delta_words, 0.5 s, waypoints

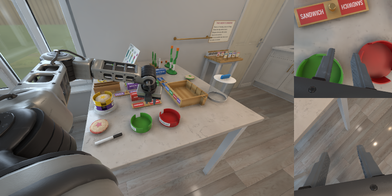R 529 250 174, 14 88 46, 96 0 -29, 50. L 20 363 473, 7 91 40, 98 0 -19, 30. Base. Head 43 36. Camera 1364, 0 58 81, 100 0 0

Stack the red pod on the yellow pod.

R right 0 tipaway 0 L right 59 down 29 near 18 tipaway 5 ccw 14 B500500500
